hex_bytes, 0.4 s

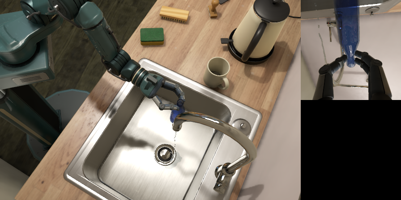R 82 717 309, 82 13 -56, 57 0 83, 13, tips 0 -14 122, 10 14 123, -10 13 123. Camera 1790, 0 91 41, 100 0 0

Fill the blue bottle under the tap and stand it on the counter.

8C74E4824991809846FFF800800800800800800800800800
